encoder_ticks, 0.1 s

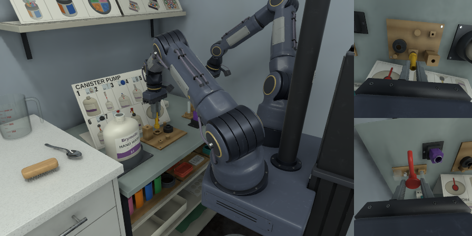R joints 41 23 27 106 -43 35 13, 482 -372 164, 32 -2 -95, 7 100 0, 36. L joints -30 71 -4 53 -15 66 33, 570 -85 107, 0 -1 -100, 6 100 -1, 15. Torso joints 528. Base. Camera -151 708 599, 54 -72 -43, -80 -60 -2
2520,2306,2351,3255,1559,2443,2201,36,1702,2858,2003,2652,1881,2796,2422,15,528,0,0,2048

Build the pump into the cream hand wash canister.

2520,2306,2351,3255,1559,2443,2201,0,1690,2803,2005,2645,1886,2860,2415,11,528,0,0,2048
